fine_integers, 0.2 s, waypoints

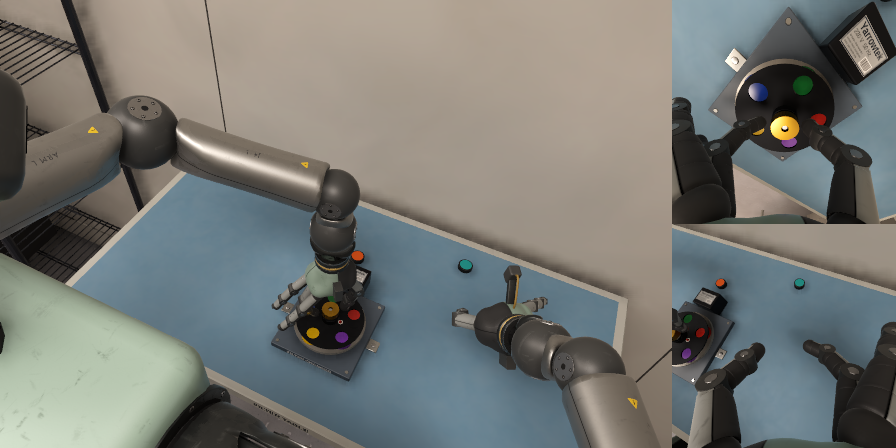R 566 -345 164, 60 31 -73, 46 -89 -1, 44, tips 0 -32 145, 23 102 130, 0 30 147, -23 102 129. L 513 -79 71, 0 0 -100, 65 -76 0, 41, tips 0 30 145, 23 -99 132, 0 -28 146, -23 -97 134. Base. Camera 13 -297 929, 61 26 -75, 43 -90 4
56570,-34472,16372,-26951,-6488,-10527,4406,0,-3167,14511,2303,10210,12951,0,3009,14690,-2303,10211,12950,51341,-7902,7106,-29489,-10828,-11,4096,0,3020,14489,2303,-9941,13166,0,-2846,14642,-2303,-9651,13442,0,0,0

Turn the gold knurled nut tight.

56580,-34452,16370,-26953,-6491,-10530,4387,0,-3161,14519,2303,10267,12889,0,3003,14696,-2303,10268,12888,51304,-7863,7108,-26359,-17061,-3,4113,0,3024,14478,2303,-10217,12915,0,-2859,14636,-2303,-10251,12942,0,21,4
